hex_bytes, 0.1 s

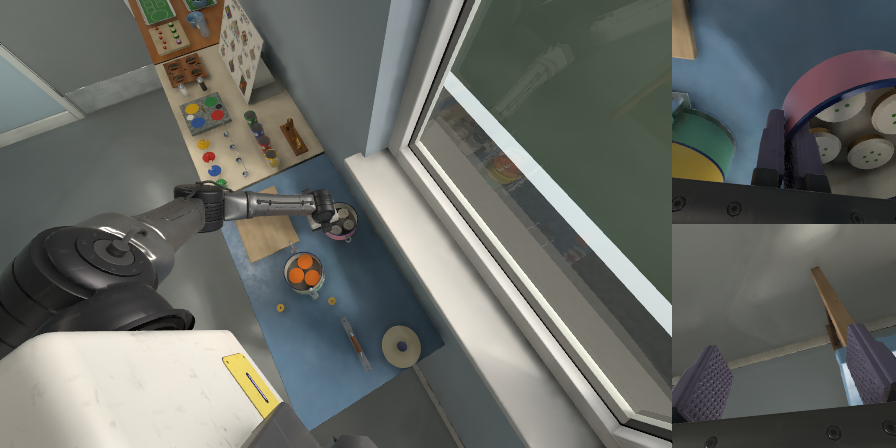R -247 837 -445, 0 100 0, -32 0 95, 94. L -44 901 343, 0 100 0, 93 0 38, 5. Base. Head 46 69. Camera 1003, 0 93 36, 100 0 0

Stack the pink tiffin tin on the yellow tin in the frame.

80080080080080080000075877773C7FE7F07EBFFF800800800800800
